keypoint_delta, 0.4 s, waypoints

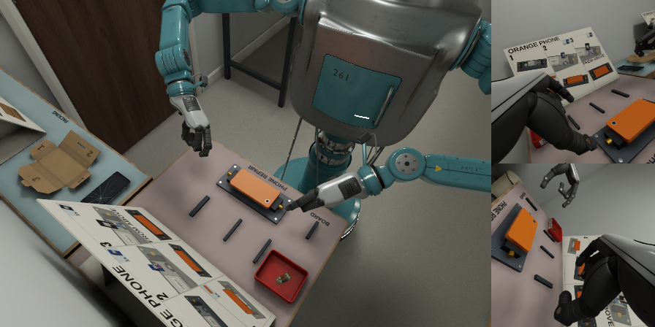R -111 621 477, -10 90 -43, 55 -31 -78, 32, tips 16 14 108, 16 80 109, 6 44 74. L 143 626 347, -54 82 19, 72 33 62, 47, tips 15 -4 125, 15 -89 125, 6 -44 74. Base. Camera 739, 2 81 58, 100 -2 0

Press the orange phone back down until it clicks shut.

done
